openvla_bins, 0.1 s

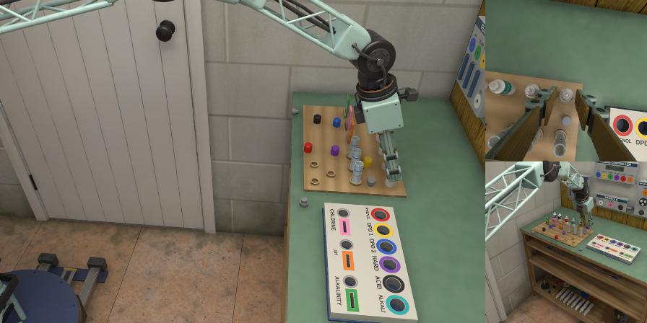R 393 14 1152, 34 74 58, -10 64 -76, 40. Camera 821, 0 -77 -64

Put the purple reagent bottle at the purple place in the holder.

128 128 128 128 128 128 35
